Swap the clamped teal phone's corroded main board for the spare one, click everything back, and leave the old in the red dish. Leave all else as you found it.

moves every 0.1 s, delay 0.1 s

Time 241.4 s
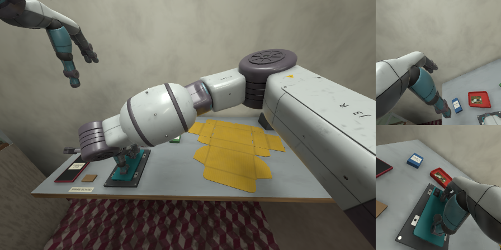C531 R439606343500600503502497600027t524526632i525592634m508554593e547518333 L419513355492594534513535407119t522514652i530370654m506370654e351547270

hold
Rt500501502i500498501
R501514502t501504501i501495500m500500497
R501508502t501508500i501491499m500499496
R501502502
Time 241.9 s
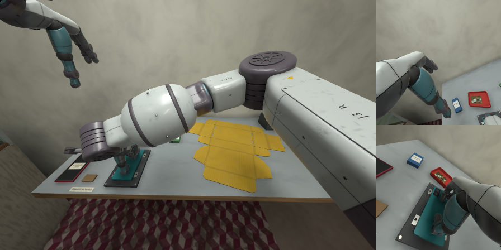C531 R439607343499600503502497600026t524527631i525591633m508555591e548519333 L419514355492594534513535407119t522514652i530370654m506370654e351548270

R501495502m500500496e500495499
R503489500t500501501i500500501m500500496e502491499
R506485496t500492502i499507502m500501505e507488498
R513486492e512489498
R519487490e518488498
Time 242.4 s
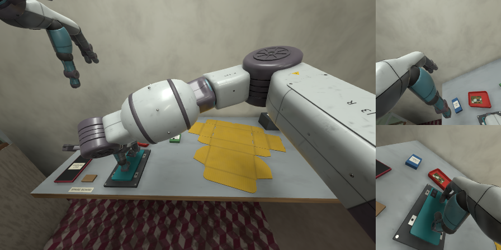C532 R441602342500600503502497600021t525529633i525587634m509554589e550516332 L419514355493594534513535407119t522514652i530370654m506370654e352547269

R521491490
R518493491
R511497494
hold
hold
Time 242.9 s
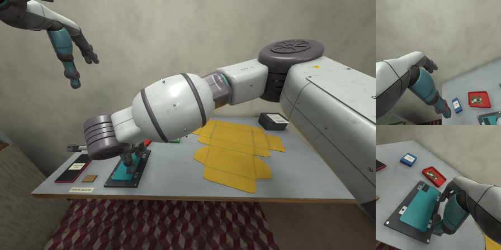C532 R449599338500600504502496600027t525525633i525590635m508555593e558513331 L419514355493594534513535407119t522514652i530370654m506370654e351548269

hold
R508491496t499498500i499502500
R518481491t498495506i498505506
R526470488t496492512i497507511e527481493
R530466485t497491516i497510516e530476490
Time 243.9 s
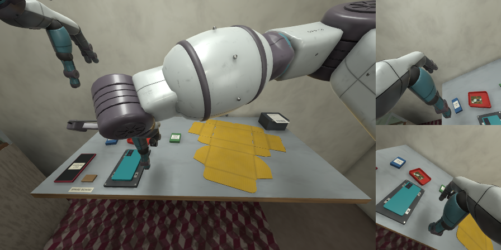C532 R470575328500600504502496600056t522506654i521609654m508555593e579499324 L419514355493594534513535407119t522514652i530370654m506370654e352547269

R517480492t500488500i500512500
R509490495t499488499i500510499
Rt499490498i500509498
R500500500
hold
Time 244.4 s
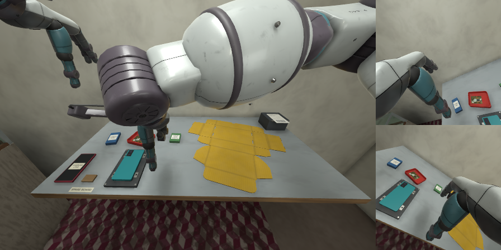C532 R477568325500600503502497600082t521489652i521627653m508555593e587494320 L419514355493594534513535407119t522514652i530370654m506370654e352547269

hold
hold
hold
hold
hold
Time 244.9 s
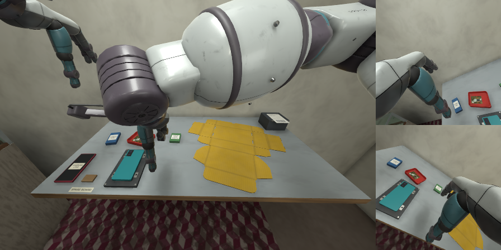C532 R477568325500600503502497600085t521487652i521629653m508555593e587494320 L419514355493594534513535407119t522514652i530370654m506370654e352547269

hold
hold
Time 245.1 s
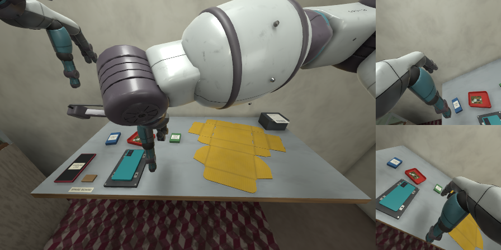C532 R477568325500600503502497600085t521487652i521629653m508555593e587494320 L419514355493594534513535407119t522514652i530370654m506370654e352547269

hold
hold
hold
hold
hold
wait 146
done
